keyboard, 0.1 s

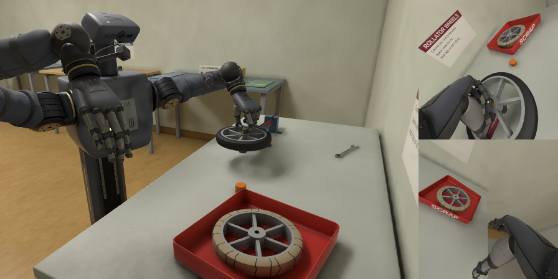R -195 212 547, 0 100 0, 66 0 -75, 96, tips 15 -12 123, 21 106 124, 4 106 125, -13 107 122, -28 104 102. L 121 322 947, 3 100 -4, -52 5 85, 2, tips 17 -34 106, 19 -58 108, 7 -45 63, -10 -42 56, -22 -42 51. Base. Camera 434, 0 35 94, 100 0 0

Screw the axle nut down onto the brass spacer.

L> e10 x2
